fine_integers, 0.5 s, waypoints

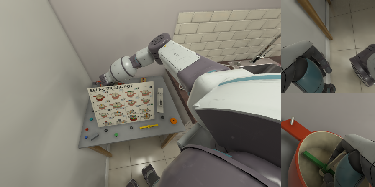R 793 -203 818, 4 0 -100, 80 -59 3, 9, tips 24 36 134, 27 75 136, 9 56 80. L 78 221 561, -45 -1 -89, -89 0 45, 30, tips 21 -33 153, 30 -83 154, 6 -83 155. Base. Head -36 51. Camera 103 -45 1533, 51 -37 -78, -59 -81 0
79320,-20278,81827,27844,14082,510,932,2449,3569,13363,2658,7515,13567,894,5567,8004,7818,22142,56070,19650,-19549,-4587,2960,2097,-3314,15294,2963,-8292,15436,597,-8335,15486,0,0,0,-6285,8909

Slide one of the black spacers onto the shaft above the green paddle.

79356,-20307,84905,27842,14081,511,1747,2454,3080,13357,2599,8296,13569,894,5454,9165,7826,22142,56074,19650,-19550,-4585,2979,2096,-3293,15296,2963,-8358,15456,600,-8311,15526,-7,-3,-2,-6277,8909
